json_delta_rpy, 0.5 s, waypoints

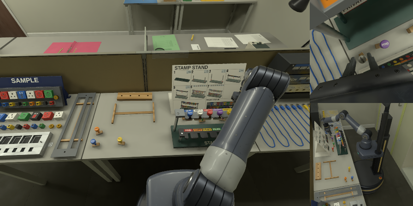R 471 -361 62, -33 6 -94, 18 98 0, 36. Head -3 50. Camera 18 148 717, 64 -3 -77, -5 -100 0

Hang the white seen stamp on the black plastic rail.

{"arm": {"position": {"x": -0.6, "y": 0.3, "z": -5.0}, "grip": 0.00}, "head": {"pan": -0.1, "tilt": 0.0}}
